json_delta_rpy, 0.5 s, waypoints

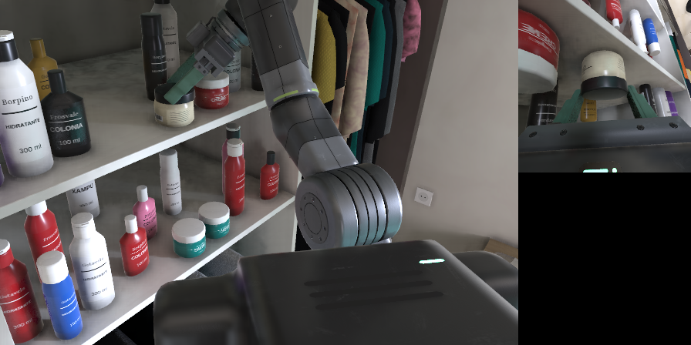R 199 556 1545, -52 49 -70, -69 -72 0, 67. Camera -272 -6 1796, 68 54 -50, 63 -77 3

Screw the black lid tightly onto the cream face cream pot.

{"arm": {"position": {"x": -1.3, "y": 5.1, "z": -7.1}, "rotation": {"roll": -0.5, "pitch": -0.4, "yaw": -6.6}, "grip": 0.52}}
